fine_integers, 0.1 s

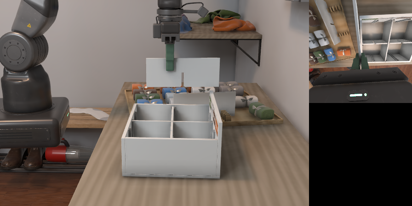R 484 -159 200, 1 1 -100, -8 -100 -1, 4. Base. Camera 363 -1267 419, 7 96 -28, 100 -7 0
48433,-15937,20043,-31323,1200,-96,438,0,0,0

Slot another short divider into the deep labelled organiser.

46162,-19904,20183,-31375,1751,-41,39,1,0,-1
